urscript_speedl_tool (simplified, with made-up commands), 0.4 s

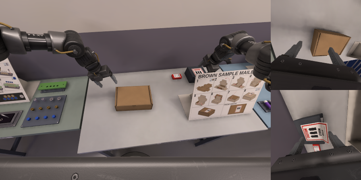R 476 573 577, -3 97 26, 11 26 -96, 80. L -165 530 427, 31 95 1, 95 -31 5, 90. Base. Head 0 54. Camera 687, 0 81 58, 100 0 0

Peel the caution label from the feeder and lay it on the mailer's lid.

right: speedl(in_tool([-0.002, 0.017, 0.002, 0.00, 0.00, 0.00]), a=5)
right: rq_move(184)
left: speedl(in_tool([0.000, 0.000, 0.000, 0.00, 0.00, 0.00]), a=5)
left: rq_move(45)
set_base([0.000, 0.000, 0.000])
set_head([0.00, 0.00])
